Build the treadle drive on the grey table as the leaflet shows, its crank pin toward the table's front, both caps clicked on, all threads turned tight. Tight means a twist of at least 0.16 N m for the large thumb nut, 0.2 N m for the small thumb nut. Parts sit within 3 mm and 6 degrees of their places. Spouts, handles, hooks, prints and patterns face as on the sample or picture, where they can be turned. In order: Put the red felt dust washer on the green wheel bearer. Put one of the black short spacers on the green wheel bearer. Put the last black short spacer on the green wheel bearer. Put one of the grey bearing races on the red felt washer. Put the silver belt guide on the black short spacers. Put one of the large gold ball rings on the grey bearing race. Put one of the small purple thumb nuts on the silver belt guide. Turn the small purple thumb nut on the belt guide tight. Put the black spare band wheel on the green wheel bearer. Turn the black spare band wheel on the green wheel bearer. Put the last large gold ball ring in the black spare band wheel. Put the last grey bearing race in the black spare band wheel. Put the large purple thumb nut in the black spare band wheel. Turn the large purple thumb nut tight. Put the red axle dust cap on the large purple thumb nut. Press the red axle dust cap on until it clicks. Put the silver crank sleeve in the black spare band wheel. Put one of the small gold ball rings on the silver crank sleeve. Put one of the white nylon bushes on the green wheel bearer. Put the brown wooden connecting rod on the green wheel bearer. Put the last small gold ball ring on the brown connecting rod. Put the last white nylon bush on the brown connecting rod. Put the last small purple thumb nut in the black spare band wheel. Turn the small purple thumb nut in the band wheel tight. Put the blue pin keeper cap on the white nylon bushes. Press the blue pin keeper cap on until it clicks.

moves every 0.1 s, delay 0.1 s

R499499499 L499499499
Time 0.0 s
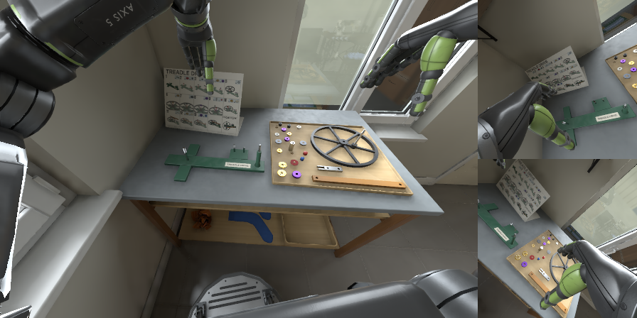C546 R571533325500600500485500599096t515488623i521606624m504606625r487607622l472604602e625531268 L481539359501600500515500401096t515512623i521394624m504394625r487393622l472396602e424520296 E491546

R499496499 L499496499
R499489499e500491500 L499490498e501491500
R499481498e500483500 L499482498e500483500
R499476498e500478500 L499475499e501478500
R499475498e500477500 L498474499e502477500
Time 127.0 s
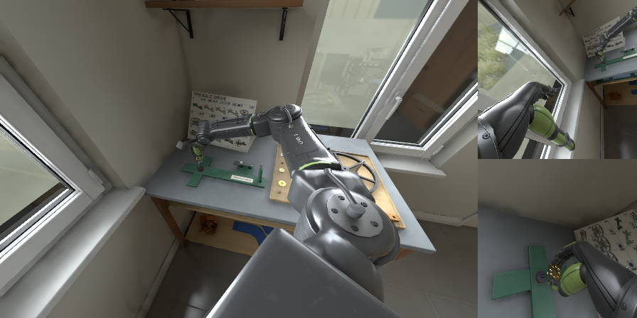C542 R448630395499600499437500578027t516525624i524566625m506567625r490543556l478542551e534558352 L420528210490596525535527410096t515512623i521394624m504394625r487393622l472396602e402546138 E452542

Re500497500
hold
R500499499
R500501499
R501508499
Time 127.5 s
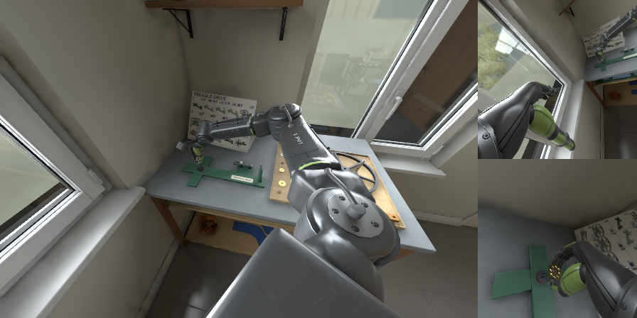C542 R448630395499600499437500578027t516525624i524566625m506567625r490543556l478542551e533557352 L420528210490596525535527410096t515512623i521394624m504394625r487393622l472396602e402546138 E452542

R501517499
R501524500
R501527500
R501522499
R501515499
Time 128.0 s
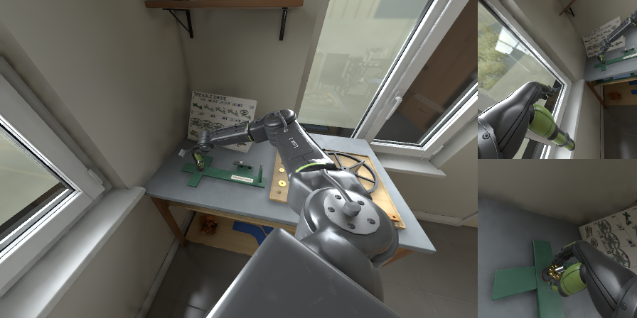C542 R448641395499600499437500578027t516525624i524566625m506568625r490543556l478542551e530563352 L420528210490596525535527410096t515512623i521394624m504394625r487393622l472396602e402546138 E452542

R501507500
hold
R501499499
hold
Rt500511497m500497499
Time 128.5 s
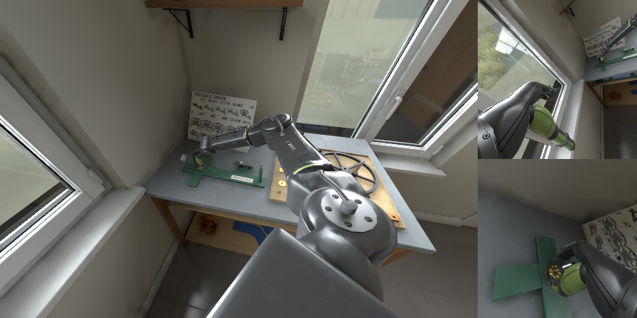C542 R448645395499600499437500578027t516525624i524566625m506568625r490543556l478542551e530564352 L420528210490596525535527410096t515512623i521394624m504394625r487393622l472396602e402546138 E452542

R501499499500499500500t500506499i500497499m500499500
Rt500499500i500499500m500499500
Rt500497500i500502500m500502500
Rt500495500i500504500m500504500
Rt500492500i500509500m500508499r500499502l500499501
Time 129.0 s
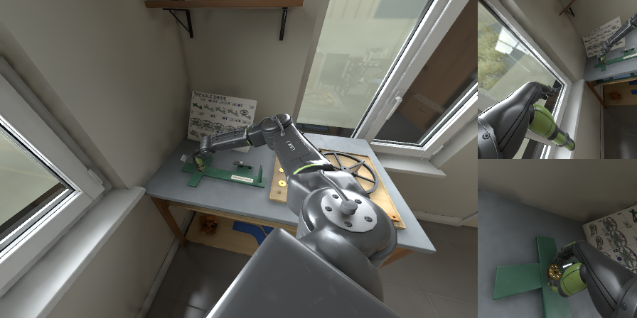C542 R448645395499600499437500577030t516523624i524568625m506569626r490543556l478542551e530564352 L420528210490596525535527410096t515512623i521394624m504394625r487393622l472396602e402546138 E452542

Rt500494500r500497503l501498505
Rm500504500r500498506l500499503
Rt500499500r500499504l501498505
Rr500500503l501499504
Rr500500502
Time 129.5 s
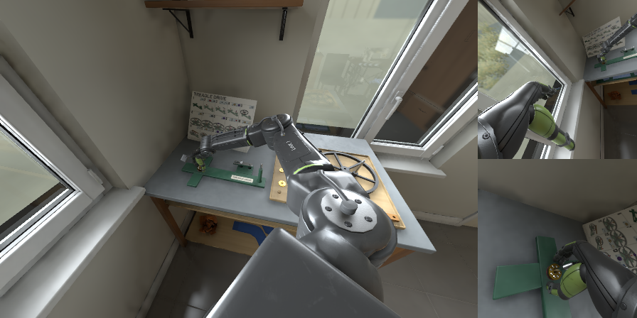C542 R448645395499600499437500578045t515517624i524576625m506576625r490540562l478540556e530564352 L420528210490596525535527410096t515512623i521394624m504394625r487393622l472396602e402546138 E452542

Rr500500502
Rr500500502l500500502
Rr500500502
R501494500t500505500i500495500m500495500r500500502e499493501
R501485500e504491501
R500473500i500495500m500495500r500500501e508489501
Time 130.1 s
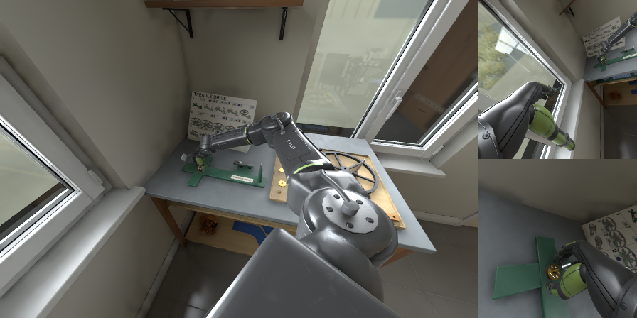C542 R448642395499600499437500578038t515520624i524573625m506573626r490540565l479539560e531562352 L420528210490596525535527410096t515512623i521394624m504394625r487393622l472396602e401545138 E452542

R501463499i499498500e508483502
R501461499t500511498i499494499m500494498r500500498l500500498
R502467499t500503500i500498500m500498500r500501500l501500500
R507477502500502500500t500509498i500495499m500496498r500501498l500500498
R515488504500504500500t500495501i500503500m500503501r500500501l500500501
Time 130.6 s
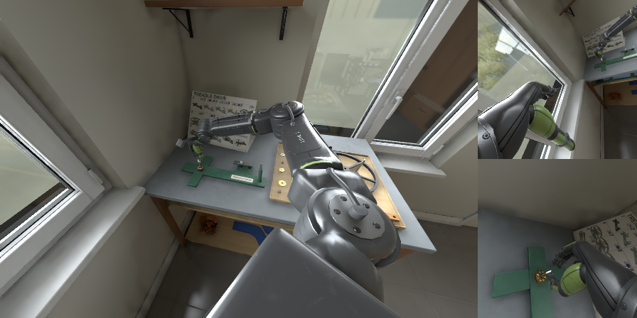C542 R449625395499600499437500578026t515527624i524568625m506568625r490540565l479539559e534555353 L420528210490596525535527410096t515512623i521394624m504394625r487393622l472396602e401545139 E452542

R526495507500505500500
R538498510500507500500
R547499513500509500500r500500501
R552499514500511500500e535498494
R553500514500511500500e534498493
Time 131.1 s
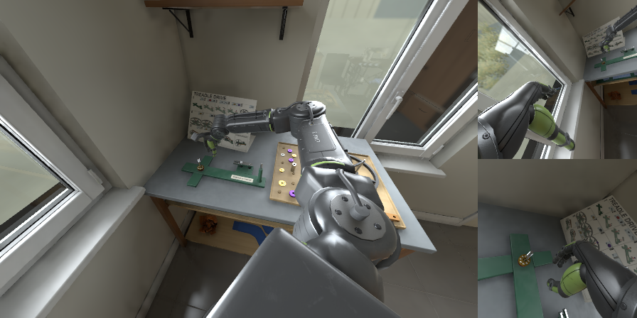C542 R470623401499600500450500587033t515523624i523571625m506570625r490540566l478539560e551554350 L420528210490596525535527410096t515512623i521394624m504394625r487393622l472396602e401545138 E452542

R553499514500510500500e533499490
R552499514500510500500
R551499514500510499500
R552500514500511499500
R552499515500511500500
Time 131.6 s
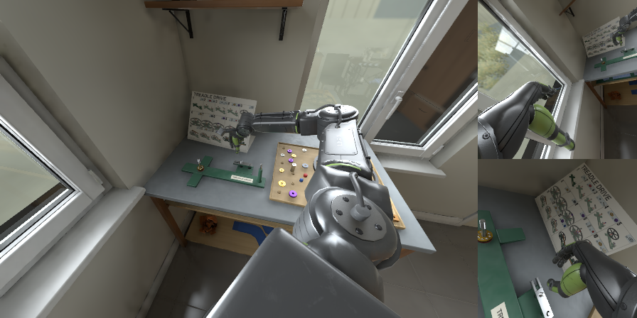C542 R496624409499600500466500594033t515523624i523571625m506570625r490540566l478539560e565554345 L420528210490596525535527410096t515512623i521394624m504394625r487393622l472396602e401546138 E452542

R551499514500510500500
R551499514500510499500
R551499514500511499500
R551499514500511500500
R551499514501510500500
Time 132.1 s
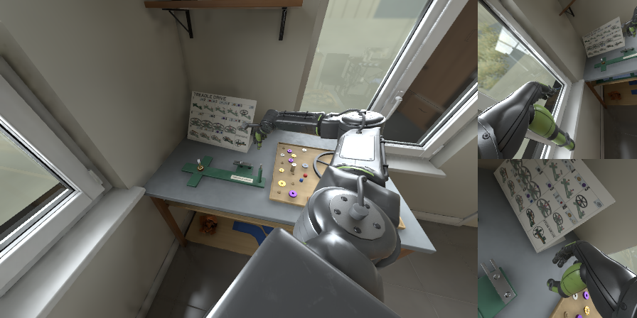C542 R525624417499600500487500599033t515523624i523571625m506570625r490540566l478539560e577555339 L420528210490596525535527410096t515512623i521394624m504394625r487393622l472396602e401546138 E452542

R552499514501510499500
R551498514500511499500
R551498514500511500500
R546499513500511500500
R539499511500513499500
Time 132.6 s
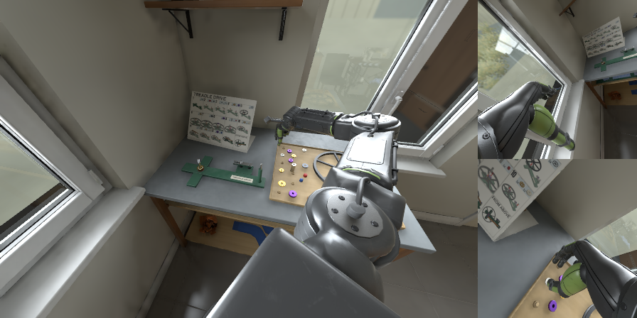C542 R553624426499600500507500600033t515523624i523571625m506570625r490540566l478539560e583555334 L420528210490596525535527410096t515512623i521394624m504394625r487393622l472396602e401546138 E452542

R535502510501512499500
R535508510501507499500
R531517509500503499500
R522527507
R514528504
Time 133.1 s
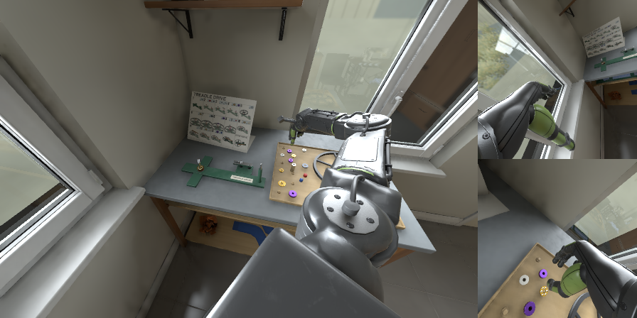C542 R573632432499600500521500598033t515523624i523571625m506570625r490540566l478539560e579557337 L420528210490596525535527410096t515512623i521394624m504394625r487393622l472396602e401546138 E452542

R506522502
R501513500
R499504499
hold
R499499500501500500500
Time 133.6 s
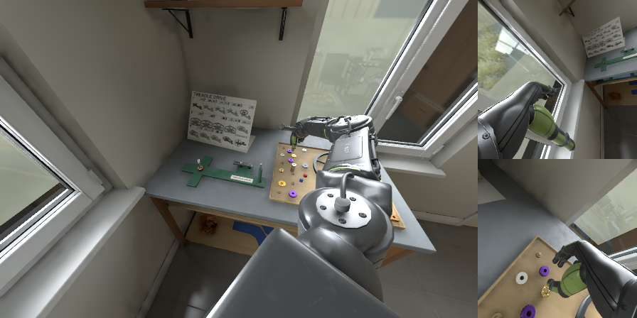C542 R575640432500600500521500598033t515523624i523571625m506570625r490540566l478539560e576559339 L420528210490596525535527410096t515512623i521394624m504394625r487393622l472396602e401546138 E452542

R499499500
hold
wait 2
R499498499
R498498499
R498498499
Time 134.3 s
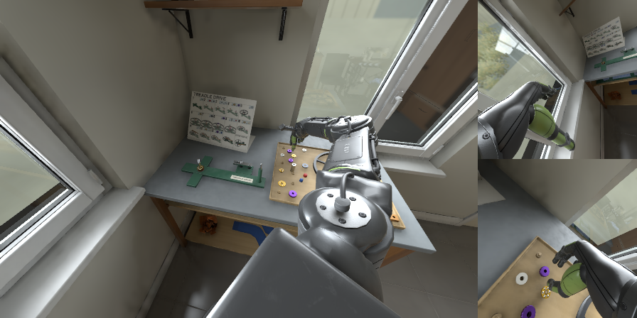C542 R574640432500600501521500598033t515523624i523571625m506570625r490540566l478539560e576559339 L420528210490596525535527410096t515512623i521394624m504394625r487393622l472396602e401546138 E452542

hold
hold
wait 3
R494505501500501499500
R490511503499501499500
R492515502
